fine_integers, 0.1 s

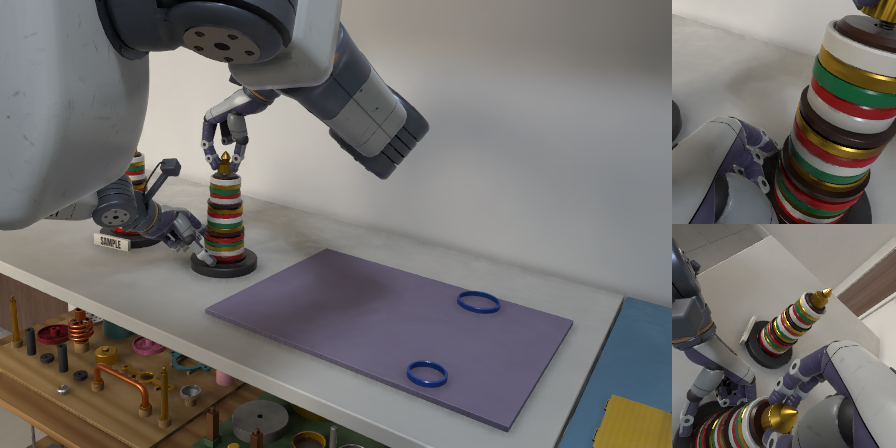R 633 -42 197, 0 0 -100, 32 95 0, 19, tips 14 29 124, 23 62 125, 6 65 124, -10 41 57, -22 41 51. L 628 -17 29, 20 -68 -71, -96 -27 -1, 53, tips 18 0 125, 17 -93 126, 6 -44 73, -10 -40 65, -21 -40 59. Base. Camera -427 -375 468, 94 11 -32, 14 -99 7
63303,-4213,19693,5159,30987,-10,1918,1397,2899,12393,2329,6170,12496,615,6462,12436,-1006,4137,5655,-2160,4064,5133,62771,-1733,2913,20275,-15417,8469,5335,1838,25,12458,1653,-9253,12613,607,-4366,7255,-996,-4004,6506,-2131,-3962,5851,0,0,0

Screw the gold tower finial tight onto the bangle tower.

63515,-4237,19596,10883,29465,-25,433,1677,4253,12024,2225,5531,12302,599,5954,12239,-1042,4270,5575,-2136,4101,5091,62711,-1941,1704,20389,-15382,8304,5213,1470,-121,12470,1474,-9399,12577,606,-4365,7243,-1002,-3997,6489,-2106,-3966,5853,4,7,-2
